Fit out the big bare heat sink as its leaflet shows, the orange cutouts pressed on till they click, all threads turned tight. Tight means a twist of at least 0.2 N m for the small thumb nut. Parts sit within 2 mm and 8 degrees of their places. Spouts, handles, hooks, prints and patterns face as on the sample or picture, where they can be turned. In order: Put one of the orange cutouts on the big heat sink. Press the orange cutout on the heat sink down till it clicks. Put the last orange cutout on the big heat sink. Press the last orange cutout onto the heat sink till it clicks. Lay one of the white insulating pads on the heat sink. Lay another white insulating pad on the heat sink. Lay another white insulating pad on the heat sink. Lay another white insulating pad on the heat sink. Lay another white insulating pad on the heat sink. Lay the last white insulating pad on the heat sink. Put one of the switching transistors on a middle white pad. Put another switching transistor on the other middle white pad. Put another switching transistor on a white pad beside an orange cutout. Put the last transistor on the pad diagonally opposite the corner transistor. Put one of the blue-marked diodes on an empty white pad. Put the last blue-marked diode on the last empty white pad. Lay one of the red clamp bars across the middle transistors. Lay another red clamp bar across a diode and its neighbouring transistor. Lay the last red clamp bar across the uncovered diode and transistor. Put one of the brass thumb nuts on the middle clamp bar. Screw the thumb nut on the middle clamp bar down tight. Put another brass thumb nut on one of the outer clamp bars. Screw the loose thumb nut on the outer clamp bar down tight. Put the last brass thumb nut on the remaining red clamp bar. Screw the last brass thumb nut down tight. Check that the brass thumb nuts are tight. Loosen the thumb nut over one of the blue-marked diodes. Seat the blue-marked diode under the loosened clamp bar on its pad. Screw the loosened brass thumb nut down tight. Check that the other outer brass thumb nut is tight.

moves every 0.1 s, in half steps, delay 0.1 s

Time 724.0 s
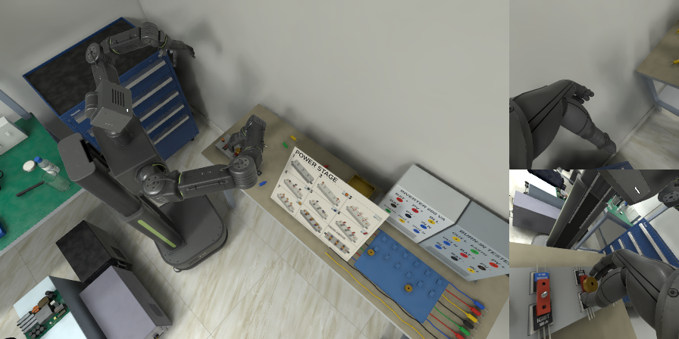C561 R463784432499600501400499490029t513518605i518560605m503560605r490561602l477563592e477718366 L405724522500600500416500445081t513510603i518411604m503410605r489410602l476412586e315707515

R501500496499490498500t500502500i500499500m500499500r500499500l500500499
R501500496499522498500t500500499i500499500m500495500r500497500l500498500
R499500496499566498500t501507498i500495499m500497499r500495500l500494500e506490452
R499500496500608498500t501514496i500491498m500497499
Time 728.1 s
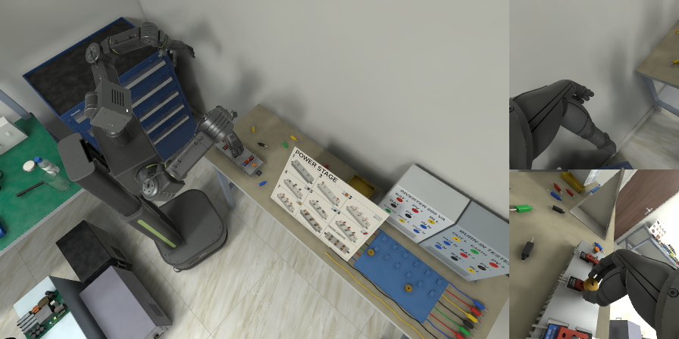C561 R464784433501600501558500418023t510521604i518557606m503556605r490552602l477553592e457690397 L405724522500600499416500445081t513510603i518411604m503410605r489410602l476412586e315707515

Rt502493500i500505500m500506500r500510500l500510500
Rt501495500r500510500l500510500
R497500497t501497500m501503500
R497500495
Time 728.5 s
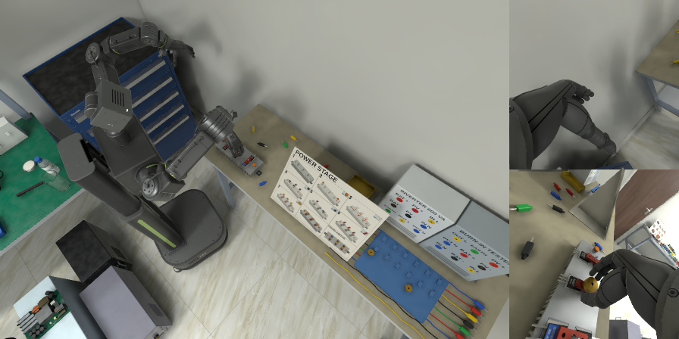C561 R464784433500600500558500418033t512516605i518562606m503562605r490562602l477563592e457690397 L405724522500600499416500445081t513510603i518411604m503410605r489410602l476412586e315707515

hold
hold
R499498498
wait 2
R499498498500484500500e488488507
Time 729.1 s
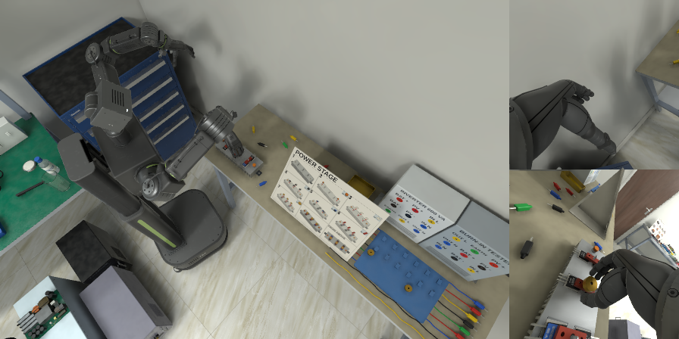C561 R463784432500600500558500418034t512515605i518562606m504563605r489563602l477565592e457690397 L405724522500600499416500445081t513510603i518411604m503410605r489410602l476412586e315707515

R499498498500466500500
R499498498500428500500
R499500498500394500500e505474470
R499500496500370502500e532490440
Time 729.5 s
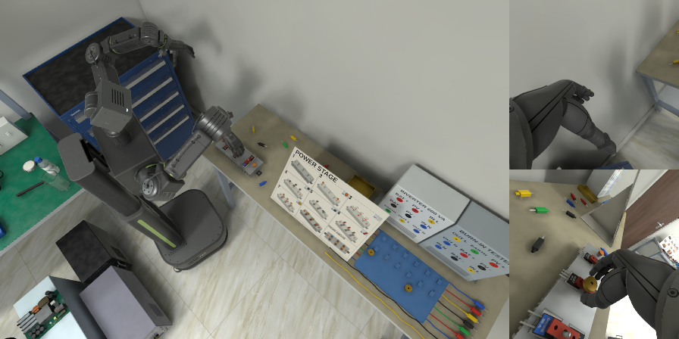C561 R463784433500600500576500435034t512515605i518562606m504563605r490563602l477565592e455687397 L405724522500600499416500445081t513510603i518411604m503410605r489410602l476412586e315707515

R497500495500362500500t500501500e552506414
R497498497500360500500e564520392
R497498497502358500500e575544364
R497498497502358500500e578570338
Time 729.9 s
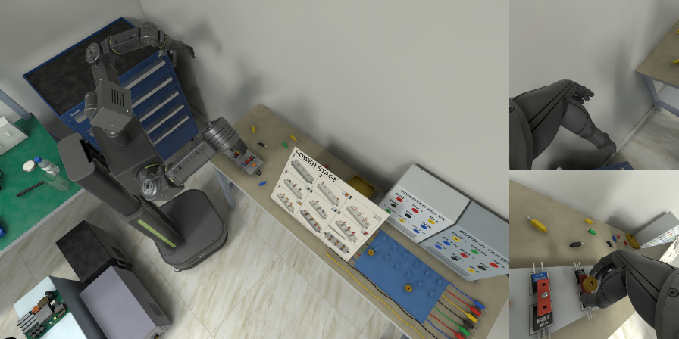C561 R463784432500600499599500510034t512516605i518562606m504563605r490563602l477565592e462687385 L405724522500600499416500445081t513510603i518411604m503410605r489410602l476412586e315707515

R497500495502360500500e569590321
R501498494502360500500e548598324
R503500495502364500500e525580352
R503498495504380501500e507552397
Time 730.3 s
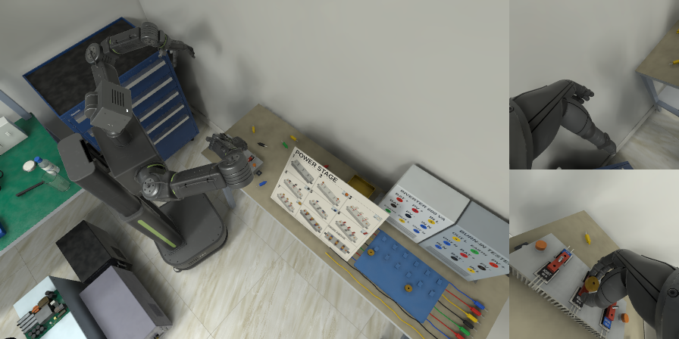C561 R462784432499600498559502580033t513516605i518562606m504563605r490563602l477565592e473699358 L405724522500600499416500445081t513510603i518411604m503410605r489410602l476412586e315707515

R503500497504398501500e498510452
R502498499504414501500
R504498499502422500500e493468513
R506496501502428500500e503512497
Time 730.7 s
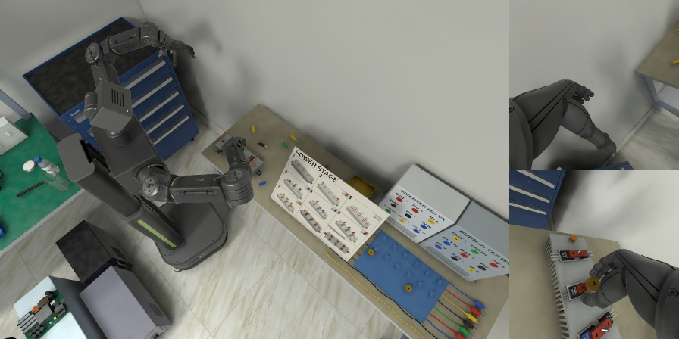C561 R462785432500600498503502600033t513516605i518562606m504563605r490563602l477565592e474703346 L405724522500600500416500445081t513510603i518411604m503410605r489410602l476412586e315707515

R504496501502428500500e514570479
R500498498502428500500
R499500496502414500500
R499498496502392500500
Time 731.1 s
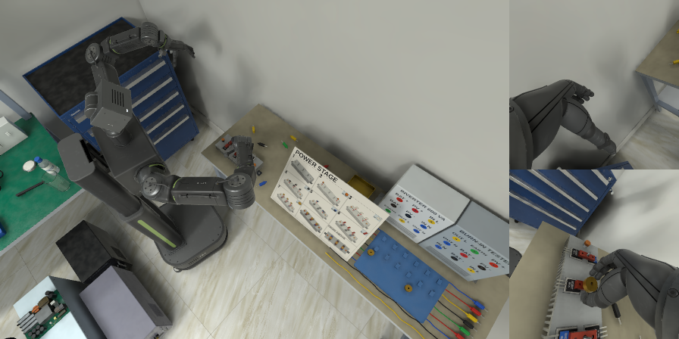C561 R463784432501600499462501592033t513516605i518562606m504563605r490563602l477565592e475709344 L405724522500600500416500445081t513510603i518411604m503410605r489410602l476412586e315707515

R499498498501372502500
R498498500501362502500e511544589
R498498500501358502500e504514614
R498498501502358500500e494472632
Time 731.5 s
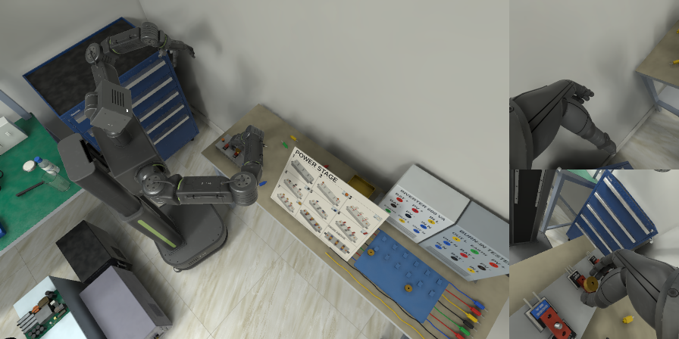C561 R463784432500600500410500544033t513516605i518562606m504563605r490563602l477565592e477721351 L405724522500600500416500445081t513510603i518411604m503410605r489410602l476412586e315707515

R498498500500382500500t500506500i500494500m500495500r500494500l500495500e486452622
R500498500498424500500t500511500m500489500r500489500l500489500
R500498498499466498500t500505500i500494500r500494500
R501500496t500499500i500494500m500495500r500494500l500495500
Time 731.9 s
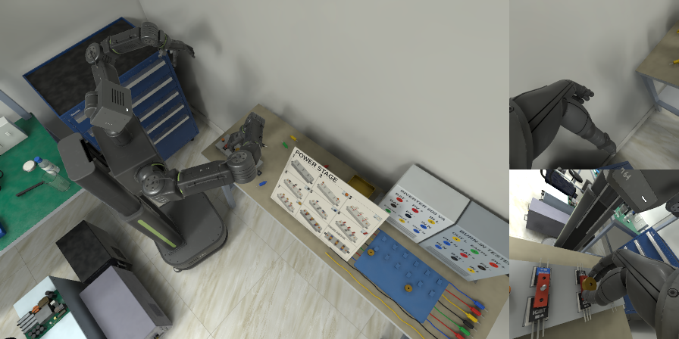C561 R463784432499600500402499483022t513522605i518557606m504555605r489556603l476557592e476715370 L405724522500600499416500445081t513510603i518411604m503410605r489410602l476412586e315707515

R501500496500526498500t500504499i500497499m500501500r500495500l500496500e501492486
R501500496499572498500t501512497i500495498m500500499
R501500496498612500500t501519494i499493497m500497498
R499500496500634500500t503519494i499491497m500495498e507502388
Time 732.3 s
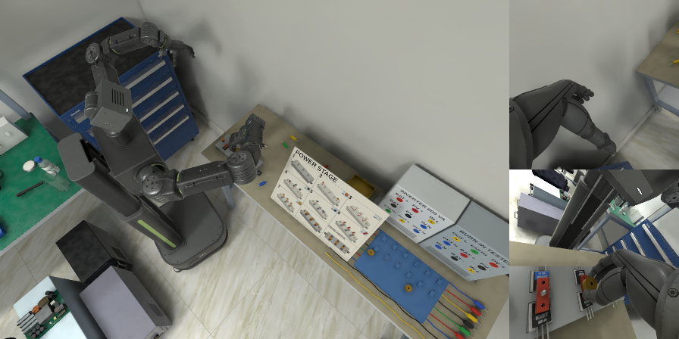C561 R463784432500600500400500495020t512523604i518555605m504555605r489551603l476553592e476714369 L405724522500600499416500445081t513510603i518411604m503410605r489410602l476412586e315707515

R497498495502640500500i499490497
R497498495502642499500i500489497
R497498497502626500500m500495498e488464425
R497498497502598500500
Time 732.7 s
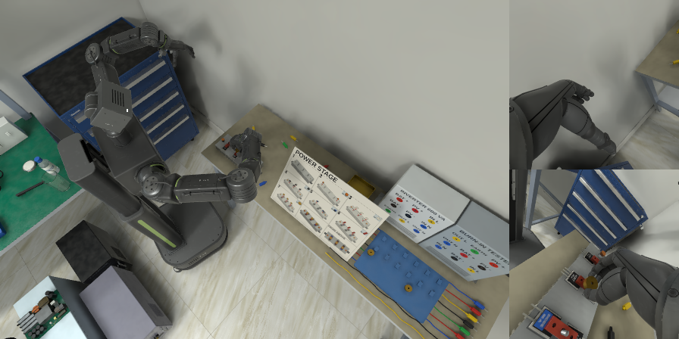C561 R463784432501600499433502574017t511525604i518556605m503555605r490550602l476552592e476712351 L405724522500600499416500445081t513510603i518411604m503410605r489410602l476412586e315707515

R496498499504572501500
R496498499502558500500
R496498499502554500500e478416540
R497498497500552500500e477422542
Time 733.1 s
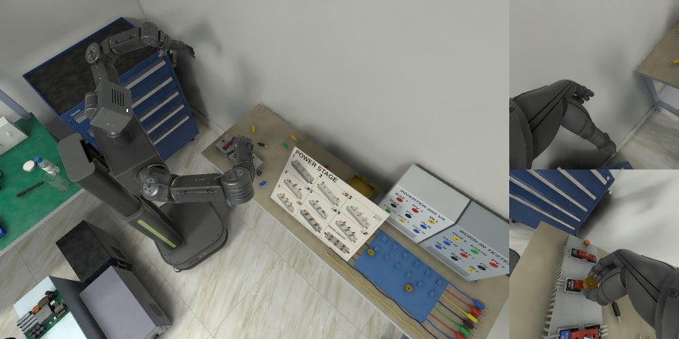C561 R463784432500600500472500596017t511525604i519556605m503554604r490550602l476552592e474703347 L405724522500600500416500445081t513510603i518411604m503410605r489410602l476412586e315707515

R493498496500552500500t505517495i498489497
R492500498500554500500
R496498499500558500500e520576451
R498498500502560500500t507517494m501494498e521594456
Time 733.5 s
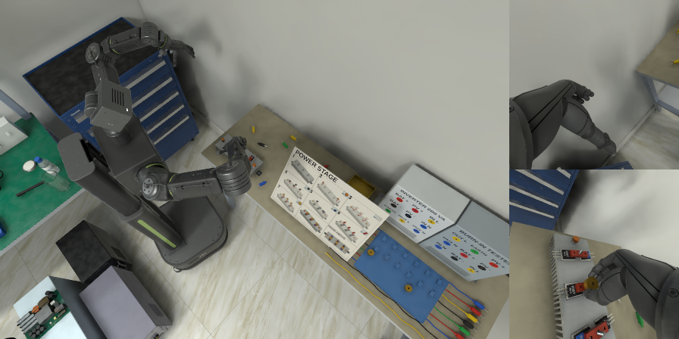C561 R463785432500600499502501600017t510525604i517555605m503554605r490550602l476552592e472696349 L405724522500600499416499445081t513510603i518411604m503410605r489410602l476412586e315707515

R499498498500572498500
R498500500500596498500
R498498500500620498500
R498498501500636500500e510510601
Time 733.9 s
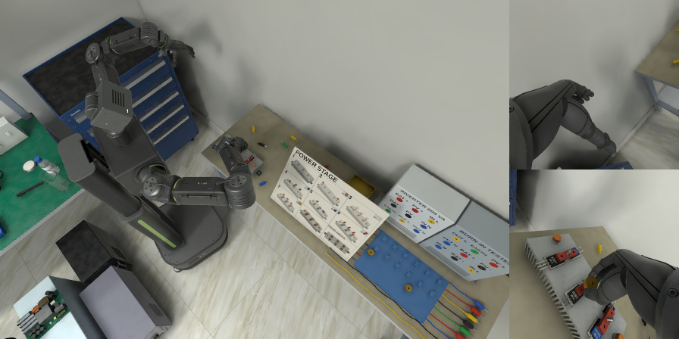C561 R463784432500600499546501589017t512525604i517556606m503554605r490550602l476552592e475709345 L405724522500600500416500445081t513510603i518411604m503410605r489410602l476412586e315707515

R496498501500642500500e495462643
R498498501499642498500e472420670
R498498501499642496500e446400676
R500498500497642495500e428406665
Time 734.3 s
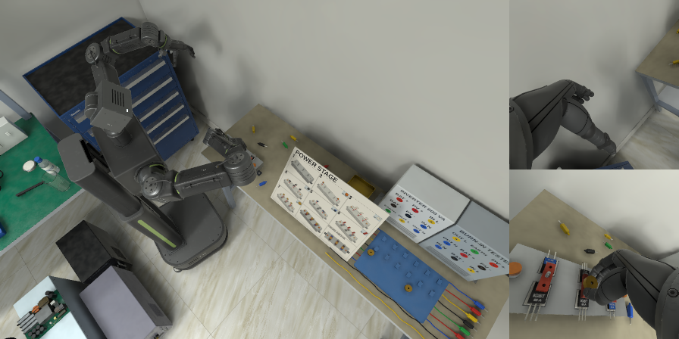C561 R463785432498600500596502527017t513525604i517556606m503554605r489550602l476552592e475707364 L405724522500600500416500445081t513510603i518411604m503410605r489410602l476412586e315707515

R500498500497644497500e421426643
R500498498498644500500e425452617
R500498500498630500500e438472590
R500498500500600500500e458488560
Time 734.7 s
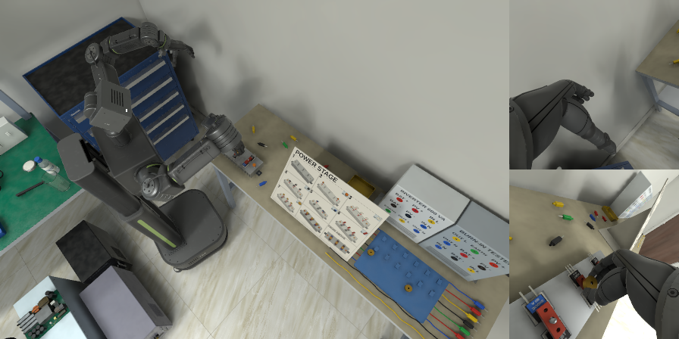C561 R463785432500600500585500447017t513525604i517556605m503554604r489550602l476552592e463693389 L405724522500600500416500445081t513510603i518411604m503410605r489410602l476412586e315707515

R500498500498564500500
R500498498500534500500
hold
hold
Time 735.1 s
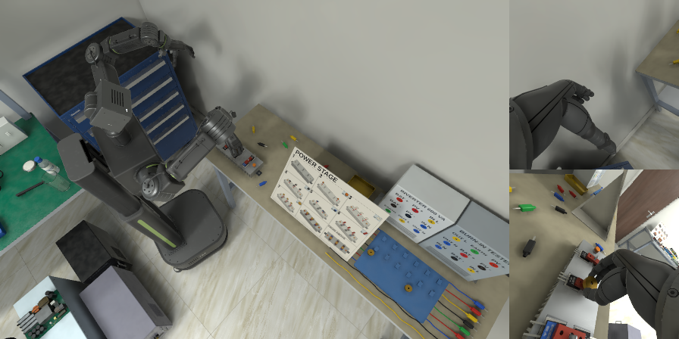C561 R463784433501600500561500420017t513525604i517556605m503554605r490550602l476552592e458691396 L405724522500600500416500445081t513510603i518411604m503410605r489410602l476412586e315707515

hold
Rt502510497i500492498m500497499e492494508
R500498498500502502500t500502500i500499500m500499500
Rt500499500i500501500m500501500r500501500l500501500
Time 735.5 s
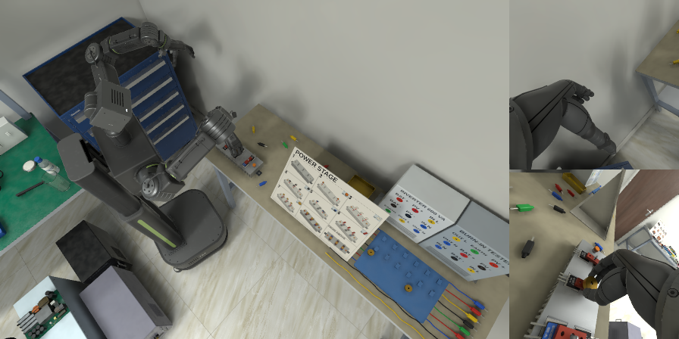C561 R463784433501600500559500419018t512524604i517556605m503554605r490550602l476552592e458691397 L405724522500600499416500445081t513510603i518411604m503410605r489410602l476412586e315707515

Rt501499500i500502500m500502500r500502500l500502500
Rt501499500i500502500m500502500r500503500l500503500
Rt501498500i500503500m500503500r500503500l500503500
Rt500493500i500505500m500507500r500509500l500509500
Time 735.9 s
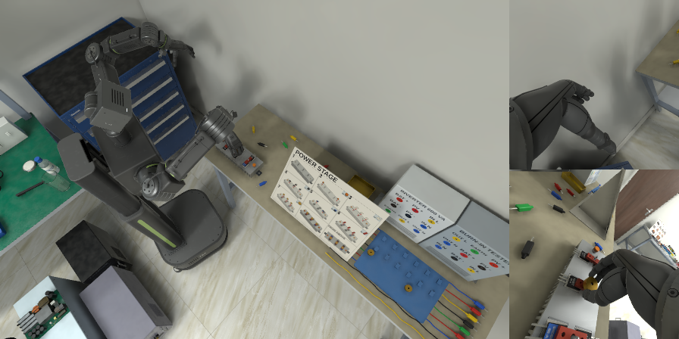C561 R463784433500600500558500419022t512522604i517558606m503556605r489552602l476554592e457691397 L405724522500600499416500445081t513510603i518411604m503410605r489410602l476412586e315707515

Rt500494500r500510500l500510500
Rt500496500m501504500
hold
hold
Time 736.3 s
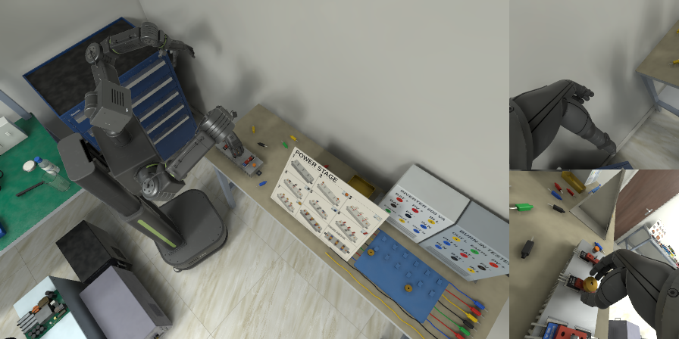C561 R463784433500600500558500419034t513516604i517563606m503563605r489563603l476564592e457691397 L405724522500600499416500445081t513510603i518411604m503410605r489410602l476412586e315707515

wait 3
R499500498500486500500e484484508
R499500498500466500500
R499500498500428500500
R499498496500396500500e503474470
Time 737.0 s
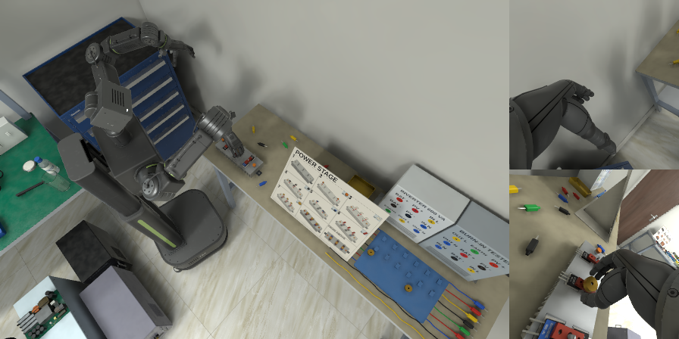C561 R463785433500600500567500426034t513516604i517563606m504563605r489563603l476565592e455689398 L405724522500600499416500445081t513510603i518411604m503410605r489410602l476412586e315707515

R497498495500372500500e532488438
R497498495500362500500e563512406
R497500497502360500500e572526386
R497500497502360500500e575542366
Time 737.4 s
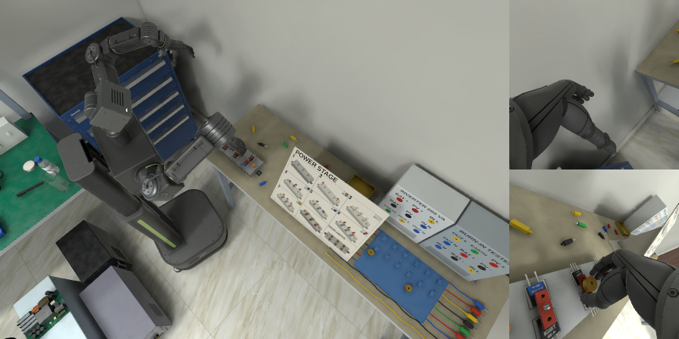C561 R463784432500600499600500490034t513516604i517563606m504563605r489563602l476565592e459686389 L405724522500600499416500445081t513510603i518411604m503410605r489410602l476412586e315707515

R497500497502360500500e572564343
R497498497502360500500e564582326
R501498496502360500500e548592324
R504500493502362500500e525580352
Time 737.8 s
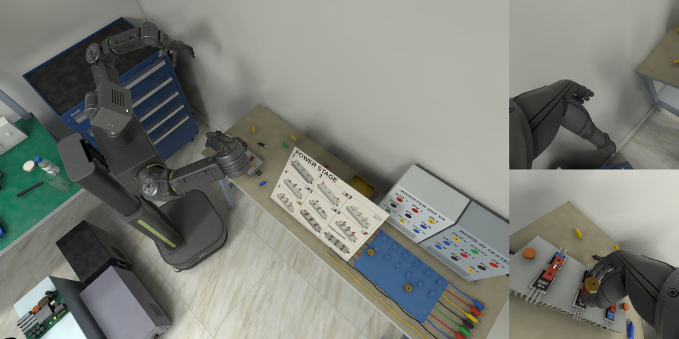C561 R462785433500600499575501566034t513516604i517563606m504563605r489563602l476565592e471695365 L405724522500600499416500445081t513510603i518411604m503410605r489410602l476412586e315707515

R504500493502380500500e509556397
R503498495504400501500e496510450
R500498498503416503500
R502498500501424502500e490456516
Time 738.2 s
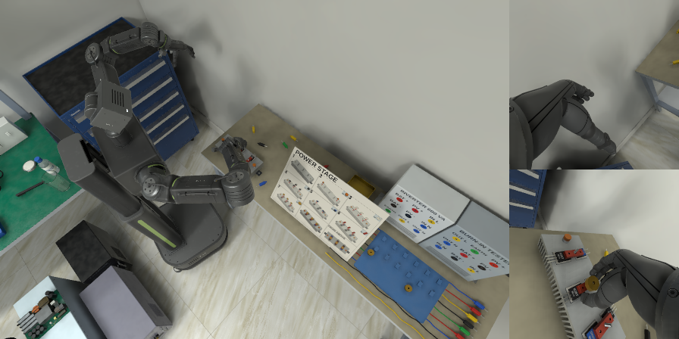C561 R462785431500600498515501599034t513516604i517563606m504563605r489563602l476565592e474705346 L405724522500600500416500445081t513510603i518411604m503410605r489410602l476412586e315707515

R506496501502430500500e501502504
R505496503502432499500e514560477
R502498499502432500500e519596472
R499500496502424500500
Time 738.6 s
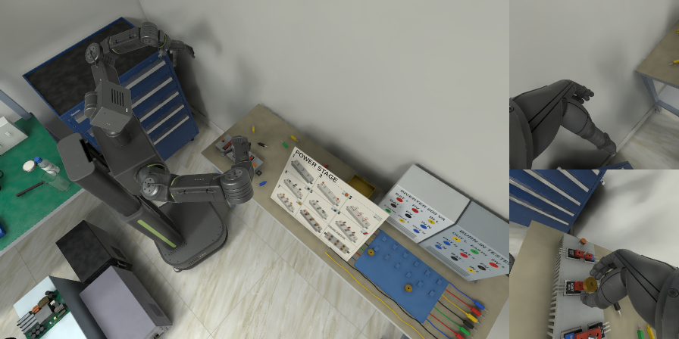C561 R463784432501600499474501596034t513516604i517563606m504563605r489563602l476565592e474703346 L405724522500600499416500445081t513510603i518411604m503410605r489410602l476412586e315707515

R500500494501402502500
R499500498502380500500
R498498500501364502500e512548585
R498498501501358502500e506520609
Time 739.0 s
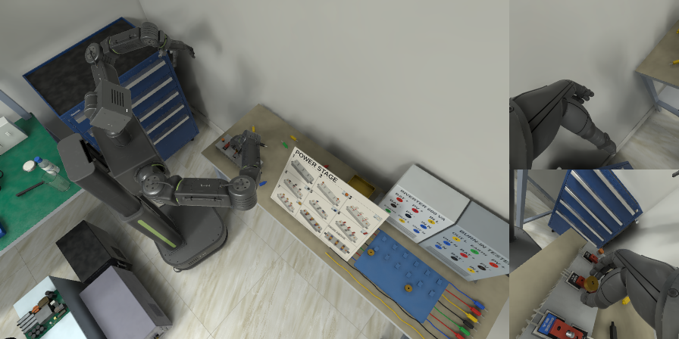C561 R463785432501600499432501573034t513516604i517563606m504563605r489563602l476565592e476718347 L405724522500600500416500445081t513510603i518411604m503410605r489410602l476412586e315707515

R498498500500358500500e498492623
R498498500500370500500t500504500i500495500m500497500r500495500l501497500e487460625
R500498500500410498500t500510500i500489500m500491500r500490500l501491500e485454593
Rt500503500i500498499m499500500r500494500l500494500
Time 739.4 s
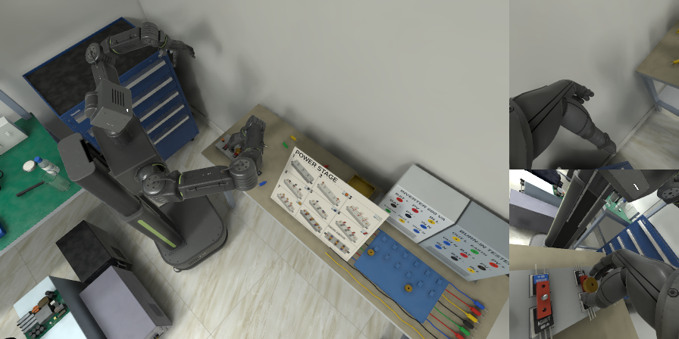C561 R463785432499600500400499493030t513518604i517560606m504561605r489560603l477563592e477719365 L405724522500600500416500445081t513510603i518411604m503410605r489410602l476412586e315707515

Rt501508499i500496499m500498500r500495500l500494500
R501498496499514498500t501514496i500494498m500498499
R501498496498556500500t501519494i500491498m500495499e504490458
R499500496498600500500
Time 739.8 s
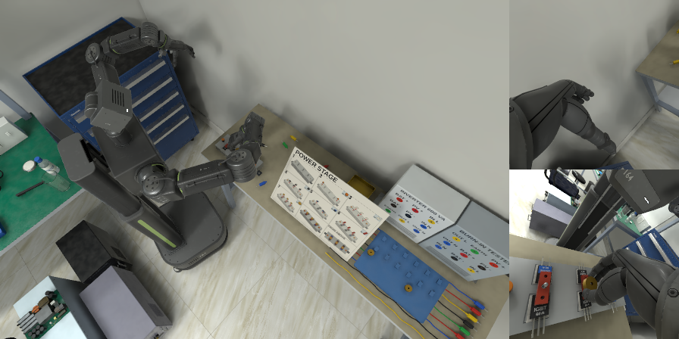C561 R463785432500600500401500485020t513524604i518556605m503557605r489554603l477555592e476715371 L405724522500600500416500445081t513510603i518411604m503410605r489410602l476412586e315707515

R497498495500630500500t502517495i499490497m500496499r500498500l500498500
R495498495500640498500i499489497e502500383
R497498497502640499500t503517495m500495499
R496498499502632500500l500499500
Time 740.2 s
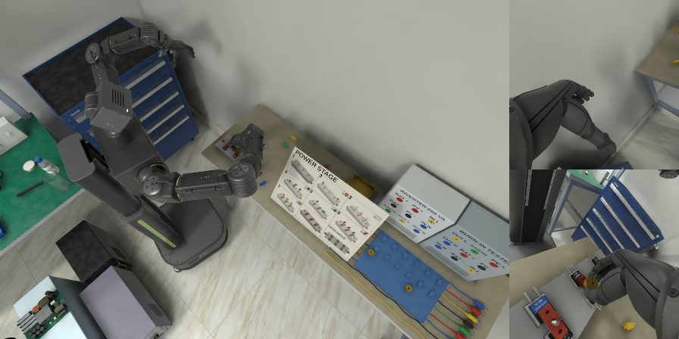C561 R463785432501600499416502555018t511525604i518555605m503556605r489552603l477553592e477713356 L405724522500600499416500445081t513510603i518411604m503410605r489410602l476412586e315707515

R498498500504606501500e487460451
R498498500504580501500
R498498500502560500500
R498498500500554500500
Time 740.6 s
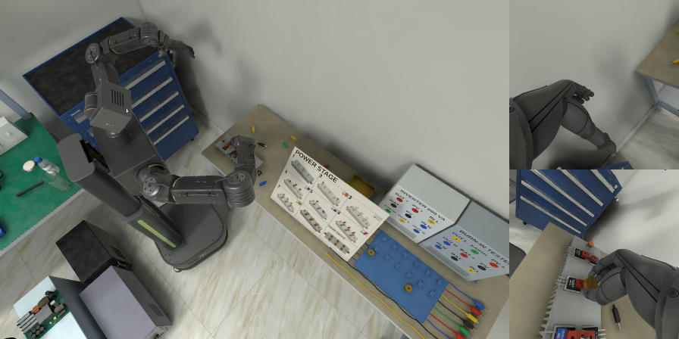C561 R463785432500600500463500593018t512525604i518556605m503556605r489552603l477553592e475707346 L405724522500600499416500445081t513510603i518411604m503410605r489410602l476412586e315707515

R498498500500552500500e476412548
R495500497500552500500e485448527
R494500499500556502500
R496500499500560500500e520572453
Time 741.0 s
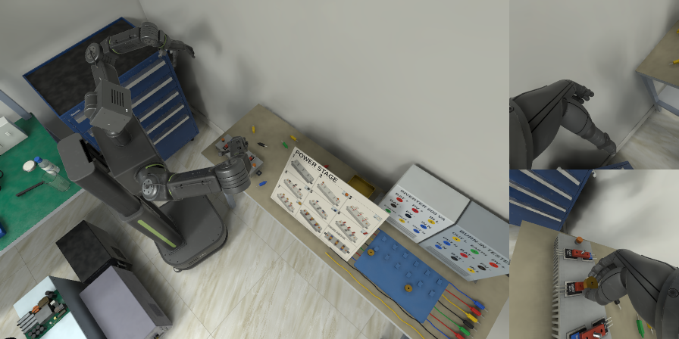C561 R463785432500600499492501600018t512525604i518555605m503556605r489552603l477553592e471695351 L405724522500600499416500445081t513510603i518411604m503410605r489410602l476412586e315707515

R500498500500564500500t506517494e523596456
R500498498500572498500
R500498498500594498500
R500500500500618498500
